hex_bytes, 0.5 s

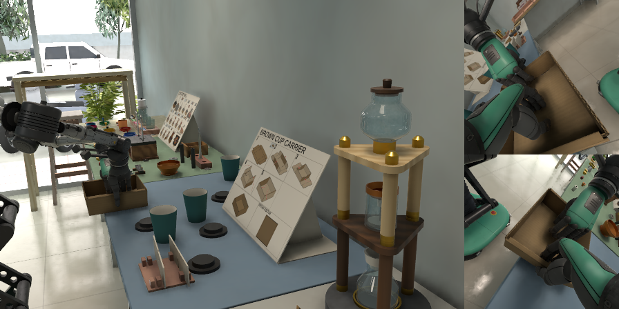R -405 525 1430, 10 96 -26, -36 28 89, 5, tips 16 44 123, 20 64 125, 5 64 124, -13 64 121, -28 64 109. L -464 540 1553, 0 100 -1, -45 1 90, 26, tips 16 -27 123, 22 -68 124, 4 -69 125, -12 -72 122, -27 -74 110. Base. Camera 557, -1 25 97, 100 4 0

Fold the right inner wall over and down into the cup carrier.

80483C8FA94B806804FFF7EE75287080488182A7FE83D8147F2803800800800800800800800800800800AAA800800800800800800800800800800800800800800800800800800
